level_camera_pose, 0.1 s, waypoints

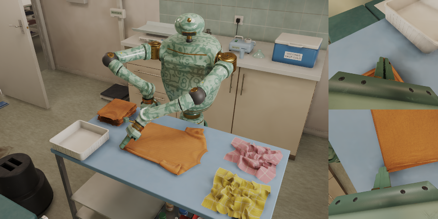R -110 982 1491, 1 100 0, -47 0 -88, 0. L -244 975 1218, -63 68 -37, -31 22 93, 3. Base. Camera 1001, -1 52 85, 100 2 0
R472745623501600500453500412000 L439744555437568463469522593003 B500500500

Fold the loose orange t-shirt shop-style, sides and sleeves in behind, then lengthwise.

R472746623501600499453500412010 L439744554437568463469522593010 B500501500
